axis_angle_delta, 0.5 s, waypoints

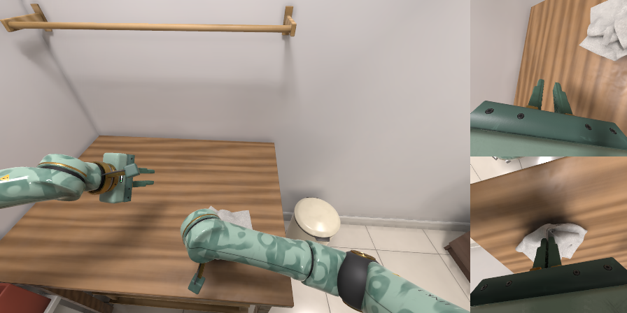R 383 48 96, 30 -3 -95, 6 100 -2, 2. L 518 241 230, 63 -34 -70, -73 5 -68, 20. Base. Head 0 43. Camera 153 0 648, 73 0 -68, 0 -100 0

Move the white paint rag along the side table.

right position: -3.7 0.1 -3.1; rotation: 0.16 0.98 0.08 2.9; gripper: 0.0
left position: 0.1 0.3 0.0
